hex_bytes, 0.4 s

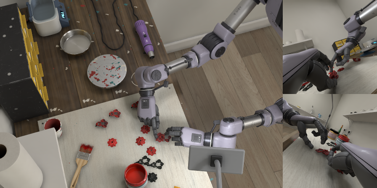R -28 1628 782, 18 94 -29, -14 -27 -95, 0, tips 33 79 95, 27 111 120, 5 40 64, -11 38 59, -27 36 55. L 44 1598 725, -72 64 27, 68 73 7, 34, tips 15 -22 125, 23 -71 126, 5 -71 125, -11 -40 66, -27 -37 60. Base. Camera 2402, -5 87 50, 100 5 0

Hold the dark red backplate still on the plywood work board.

7DA7E5827800800800FFF8008008008008008008008008008008008008008008008047F38268067EB7EEA53800800800800800800800800800800800800800800800800800800
